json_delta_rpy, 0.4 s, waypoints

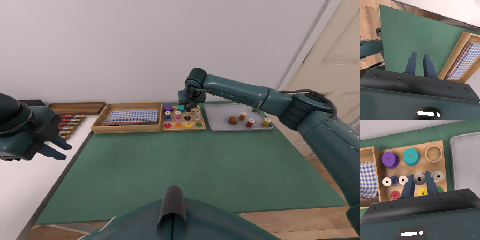R 602 -68 90, 50 4 -87, 9 -100 1, 27. L 317 312 152, 15 0 -99, 99 0 15, 18. Base. Camera 113 -3 436, 75 -3 -66, -4 -100 0

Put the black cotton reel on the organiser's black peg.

{"right": {"position": {"x": 0.1, "y": 1.8, "z": -14.0}, "rotation": {"roll": 0.1, "pitch": -0.1, "yaw": 0.1}, "grip": 0.22}, "left": {"position": {"x": 0.8, "y": -0.3, "z": 0.4}}, "base": {"forward": 0.2, "left": 0.0, "turn_left": 0.0}}
